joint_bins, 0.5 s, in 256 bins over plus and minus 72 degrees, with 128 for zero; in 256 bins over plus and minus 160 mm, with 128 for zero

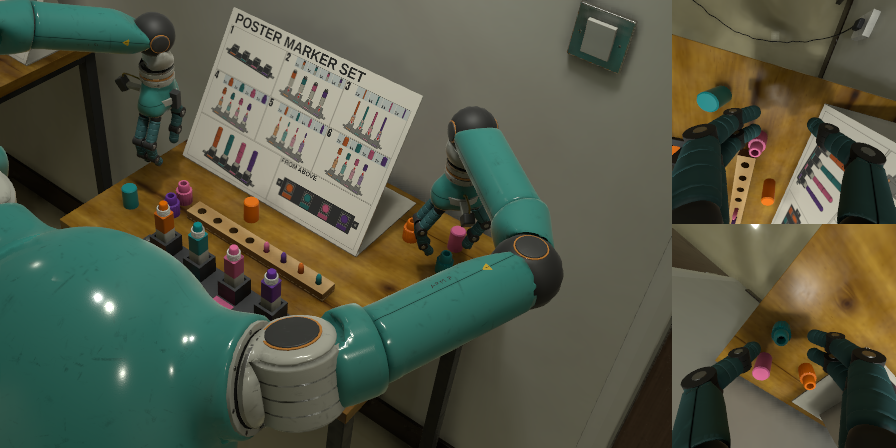R joints 107 61 -71 76 91 -89 -86, 620 -235 72, 0 1 -100, -58 82 0, 51, tips 0 -35 145, 12 34 146, -12 34 147. L joints 124 76 -103 88 -74 73 37, 576 314 73, 1 0 -100, 100 5 1, 51, tips 0 35 145, 12 -33 147, -12 -34 147. Torso joints 357. Base. Camera -436 -502 1069, 67 30 -67, 47 -88 7

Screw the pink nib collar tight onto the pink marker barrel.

128 128 128 128 128 128 128 104 128 128 128 128 128 128 128 128 128 126 128 135 138 125 130 62 104 128 128 128 128 128 128 128 128 128 129 128 128 128
